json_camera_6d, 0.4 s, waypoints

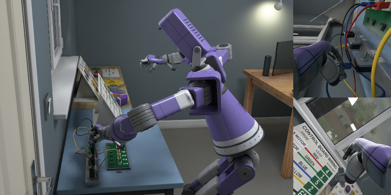R -21 -181 2108, -70 57 44, -71 -51 -48, 14, tips 17 27 106, 17 67 108, 7 43 74, -10 40 66. L -293 215 1660, -83 51 23, 8 52 -85, 0, tips 17 -38 105, 21 -53 107, 6 -43 66, -10 -41 59. Base. Camera 843, 3 -95 -32
{"right": {"position": [-0.021, -0.181, 2.108], "rotation": [0.045, 0.645, -0.763, -0.715, -0.513, -0.476], "gripper": 0.014, "thumb": [0.017, 0.027, 0.106], "index": [0.017, 0.067, 0.108], "middle": [0.007, 0.043, 0.074], "ring": [-0.010, 0.040, 0.066]}, "left": {"position": [-0.293, 0.215, 1.660], "rotation": [0.551, 0.691, 0.469, 0.079, 0.516, -0.853], "gripper": 0.000, "thumb": [0.017, -0.038, 0.105], "index": [0.021, -0.053, 0.107], "middle": [0.006, -0.043, 0.066], "ring": [-0.010, -0.041, 0.059]}, "base": [0.000, 0.000, 0.000]}

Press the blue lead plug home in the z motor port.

{"right": {"position": [-0.021, -0.181, 2.108], "rotation": [0.045, 0.645, -0.763, -0.715, -0.513, -0.476], "gripper": 0.014, "thumb": [0.017, 0.026, 0.107], "index": [0.017, 0.068, 0.107], "middle": [0.007, 0.043, 0.074], "ring": [-0.010, 0.041, 0.066]}, "left": {"position": [-0.292, 0.214, 1.660], "rotation": [0.548, 0.695, 0.465, 0.077, 0.512, -0.856], "gripper": 0.017, "thumb": [0.017, -0.023, 0.107], "index": [0.017, -0.067, 0.108], "middle": [0.006, -0.043, 0.075], "ring": [-0.010, -0.040, 0.066]}, "base": [0.000, 0.000, 0.000]}
